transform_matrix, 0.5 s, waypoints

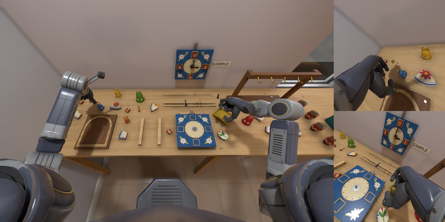R 435 -267 991, -1 34 -94, 98 17 6, 19, tips 17 23 107, 17 71 107, 6 43 74, -9 40 66, -21 39 59. L 543 406 968, 0 0 -100, -71 -71 0, 15, tips 17 -26 106, 17 -68 108, 6 -43 75, -10 -40 66, -22 -40 59. Base. Head 0 55. Camera 105 0 1487, 57 0 -82, 0 -100 0
right matrix: -0.182 0.983 -0.007 0.435 0.923 0.174 0.343 -0.267 0.339 0.056 -0.939 0.991; gripper: 0.019; thumb: 0.017 0.023 0.107; index: 0.017 0.071 0.107; middle: 0.006 0.043 0.074; ring: -0.009 0.040 0.066; little: -0.021 0.039 0.059
left matrix: 0.707 -0.707 -0.002 0.543 -0.707 -0.707 -0.001 0.406 -0.001 0.002 -1.000 0.968; gripper: 0.015; thumb: 0.017 -0.026 0.106; index: 0.017 -0.068 0.108; middle: 0.006 -0.043 0.075; ring: -0.010 -0.040 0.066; little: -0.022 -0.040 0.059
base: 0.000 0.000 0.000
head: -0.002 0.959

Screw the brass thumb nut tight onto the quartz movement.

right matrix: -0.183 0.983 -0.005 0.435 0.923 0.174 0.343 -0.267 0.339 0.058 -0.939 0.991; index: 0.017 0.071 0.108
left matrix: 0.708 -0.706 0.002 0.625 -0.706 -0.708 0.001 0.503 0.001 -0.002 -1.000 0.881; thumb: 0.017 -0.026 0.105; index: 0.017 -0.068 0.107; middle: 0.006 -0.044 0.074; ring: -0.010 -0.040 0.067
